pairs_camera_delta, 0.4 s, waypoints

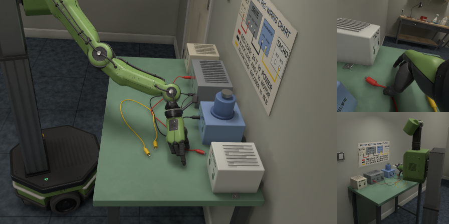R 62 150 1210, 28 83 48, -18 54 -82, 50, tips 16 2 124, 15 91 126, 6 43 74, -10 40 66. Base. Camera 857, 9 -79 -60

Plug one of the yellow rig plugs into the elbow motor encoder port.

position x=-20 y=+15 z=-21 rotation rx=-0.4 ry=+2.8 rz=+3.7 grip=-3 thumb thumb_x=-2 thumb_y=+3 thumb_z=+0 index index_x=+0 index_y=+0 index_z=+0 middle middle_x=+0 middle_y=+0 middle_z=+0 ring ring_x=+0 ring_y=+0 ring_z=+0 | base forward=+0 left=+0 turn_left=+0.0
